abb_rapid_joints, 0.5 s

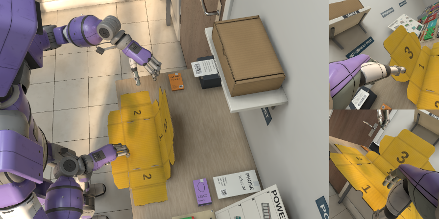R joints 28 48 -85 135 -38 -68 78, 268 -47 30, 34 13 -93, 87 33 36, 66, tips 15 7 124, 21 87 125, 4 87 125, -13 87 122. L joints 19 47 -1 122 68 -62 -17, 437 205 175, 23 -21 -95, -70 64 -31, 17, tips 73 -52 109, 22 -88 124, 5 -82 117, -13 -73 111. Torso joints 511. Base. Camera 392 -522 1214, 7 47 -88, 98 -18 -2
T_ROB_R: MoveAbsJ [28.2,48.1,-84.9,135.1,-38.1,-67.9,77.7], vmax, fine, tool0;
T_ROB_R: g_MoveTo 65.6;
T_ROB_R: Set_thumb [15.4,6.5,124.5];
T_ROB_R: Set_index [20.9,86.9,125.3];
T_ROB_R: Set_middle [4.0,87.3,125.3];
T_ROB_R: Set_ring [-12.5,87.5,121.8];
T_ROB_L: MoveAbsJ [18.8,46.5,-1.1,121.8,68.3,-61.6,-17.3], vmax, fine, tool0;
T_ROB_L: g_MoveTo 17.2;
T_ROB_L: Set_thumb [72.6,-52.3,108.7];
T_ROB_L: Set_index [21.5,-87.5,123.9];
T_ROB_L: Set_middle [4.9,-81.6,117.3];
T_ROB_L: Set_ring [-12.5,-73.4,110.9];
Set_torso [510.9];
Set_base [0.0,0.0,0.0];

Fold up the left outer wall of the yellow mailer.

T_ROB_R: g_MoveTo 66.1;
T_ROB_R: Set_thumb [15.6,6.6,124.5];
T_ROB_R: Set_index [20.9,86.8,125.3];
T_ROB_R: Set_ring [-12.5,87.7,121.8];
T_ROB_L: g_MoveTo 96.0;
T_ROB_L: Set_thumb [15.1,12.4,123.4];
T_ROB_L: Set_index [21.3,-105.4,123.9];
T_ROB_L: Set_middle [4.1,-106.5,125.9];
T_ROB_L: Set_ring [-12.6,-106.4,121.7];
Set_base [0.2,0.0,0.0];
